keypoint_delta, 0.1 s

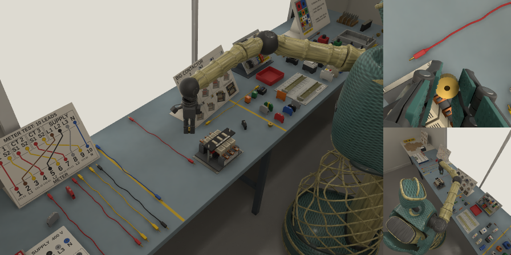R -12 1134 1260, -1 100 0, 1 0 100, 24. Base. Camera 1298, 0 67 74, 100 0 0

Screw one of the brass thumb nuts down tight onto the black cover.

R519491485511500507488500493 B500500500
